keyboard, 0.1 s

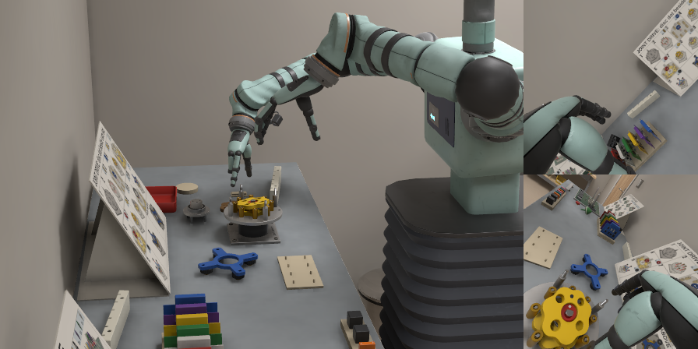R -48 718 1971, 7 99 -11, -40 -8 -92, 58, tips 13 -9 104, 13 87 105, 6 36 63. L 48 455 1463, 0 100 0, 99 0 11, 81, tips 13 10 103, 18 -89 104, 3 -90 105. Base. Camera 859, 0 34 94, 100 0 0

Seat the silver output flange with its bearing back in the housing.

R> d5 f3 s4 q3
